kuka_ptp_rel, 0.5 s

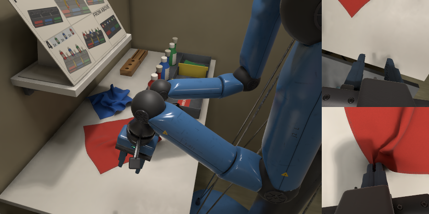R joints -26 -6 100 2 -88 -21, 383 -55 30, 8 9 -99, 74 -68 0, 4. L joints -6 -13 131 -1 -104 -85, 385 190 167, 24 0 -97, -97 0 -24, 40. Torso joints 767. Base. Camera 215 583 704, 17 -77 -62, -97 -24 3

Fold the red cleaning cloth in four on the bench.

R: PTP_REL {A1 4.15, A2 -8.18, A3 7.27, A4 0.29, A5 -2.05, A6 -18.28}
R: GRIP(5.5)
